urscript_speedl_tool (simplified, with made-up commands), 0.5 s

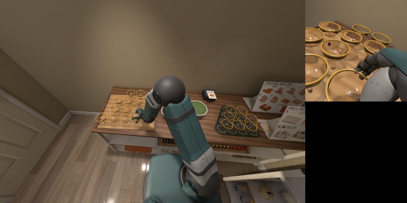R -133 734 437, -44 90 -3, -7 0 100, 73, tips 15 2 125, 21 92 126, 4 90 125. Base. Camera 858, 0 77 64, 100 0 0

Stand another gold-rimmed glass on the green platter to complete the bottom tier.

speedl(in_tool([0.051, 0.073, -0.201, -0.06, 0.00, 0.12]), a=5)
rq_move(100)
set_thumb([0.000, 0.000, 0.000])
set_index([0.000, 0.000, 0.000])
set_middle([0.000, 0.000, 0.000])
set_base([0.000, 0.000, 0.000])
